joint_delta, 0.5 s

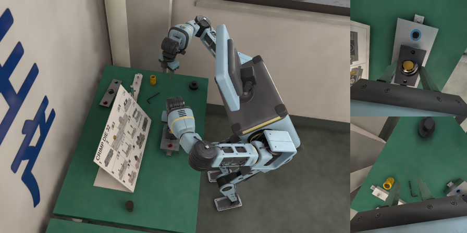R joints 151 70 -100 119 -73 100 -164, 420 -343 980, 0 0 -100, -56 83 0, 43. L joints 140 10 -100 98 -73 81 -23, 449 -24 909, -1 0 -100, -95 30 1, 58. Torso joints 327. Base. Camera 679 842 2260, -16 -57 -81, -98 18 6

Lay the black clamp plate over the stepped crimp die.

L486500491503486488503490 B500500500
